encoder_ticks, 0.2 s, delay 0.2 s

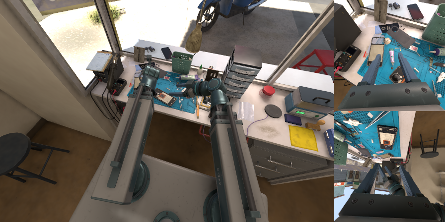R joints -16 16 16 51 -65 -71, 520 134 153, 22 79 -57, -96 27 0, 60. L joints 9 8 8 -20 -49 -151, 607 318 120, 61 36 -71, 50 -87 0, 50. Torso joints 580. Camera 27 22 737, 51 16 -84, 31 -95 0
1870,16,16,2627,1312,1240,60,2148,8,8,1819,1491,328,50,580

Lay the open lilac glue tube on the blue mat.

1867,17,17,2612,1311,1248,60,2149,9,9,1828,1481,321,50,605
